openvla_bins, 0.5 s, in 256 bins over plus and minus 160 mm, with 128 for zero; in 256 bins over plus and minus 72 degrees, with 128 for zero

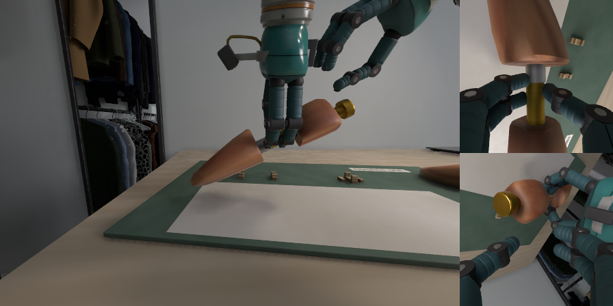R 169 -131 276, -63 69 36, -74 -40 -53, 38, tips 0 -28 145, 12 27 147, -12 27 147. L 71 -29 287, 3 85 52, -5 -52 85, 12, tips 0 14 145, 12 -15 145, -12 -15 145. Base. Head 0 10. Camera 145, 0 -98 -18

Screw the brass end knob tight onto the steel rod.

159 176 130 167 90 75 76 128 128 128 128 128 128 128 128 128 158 174 128 125 126 137 0 128 128 128 128 128 128 128 128 128 128 128 128 128 128
